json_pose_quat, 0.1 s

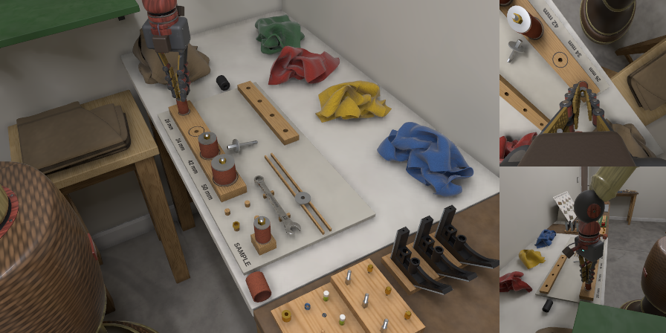R 511 238 101, 0 0 -100, -80 60 0, 12. Base. Camera 310 -681 705, 27 67 -69, 90 -43 -7
{"arm": {"position": [0.511, 0.238, 0.101], "rotation": [0.001, -0.445, 0.895, 0.000], "gripper": 0.012}, "base": [0.000, 0.000, 0.000]}

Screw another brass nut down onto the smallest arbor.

{"arm": {"position": [0.510, 0.238, 0.100], "rotation": [0.003, -0.358, 0.934, 0.002], "gripper": 0.020}}
